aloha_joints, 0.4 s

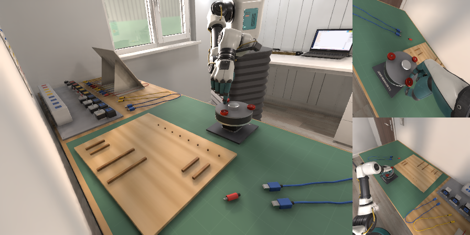R joints 37 13 89 -7 -91 26, 581 -369 106, -1 -1 -100, 84 -54 0, 18, tips 15 24 124, 15 70 126, 6 43 71, -10 40 62, -22 40 56. Torso joints 353. Base. Camera 1175 -650 387, -87 12 -48, 19 98 -9
[0.638, 0.224, 1.545, -0.114, -1.585, 0.457, 0.19, 0.015, 0.024, 0.124, 0.015, 0.070, 0.126, 0.006, 0.043, 0.071, -0.010, 0.040, 0.062, -0.022, 0.040, 0.056, 0.353, 0.000, 0.000, 0.000]

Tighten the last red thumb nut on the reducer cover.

[0.655, 0.475, 1.522, 0.676, -1.540, -0.312, 0.18, 0.014, 0.024, 0.124, 0.015, 0.070, 0.126, 0.006, 0.043, 0.073, -0.010, 0.040, 0.065, -0.022, 0.040, 0.058, 0.353, 0.000, 0.000, 0.000]
